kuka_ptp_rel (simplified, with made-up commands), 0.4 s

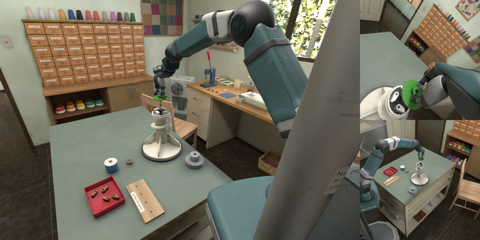R joints -23 34 79 31 0, 677 274 331, 0 0 -100, 92 39 0, 9, tips 15 29 124, 15 62 125, 7 44 64. Torso joints 693. Base. Camera -176 328 635, 87 -16 -46, -17 -99 2

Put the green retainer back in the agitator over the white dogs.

PTP_REL {A1 0.06, A2 0.71, A3 1.02, A4 -1.75, A5 -0.05}
GRIP(0.0)
